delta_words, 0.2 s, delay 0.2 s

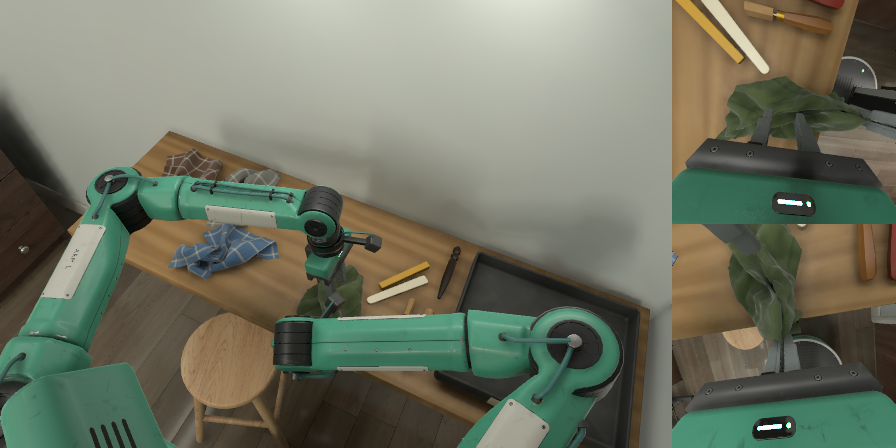R -44 864 334, 6 95 32, 90 9 -43, 3. L 3 838 466, 13 98 -15, -44 -8 -90, 33. Base. Camera 927, 0 80 60, 100 0 0

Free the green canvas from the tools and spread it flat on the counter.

R right 0 L right 29 down 21 near 13 cw 6 B500500500
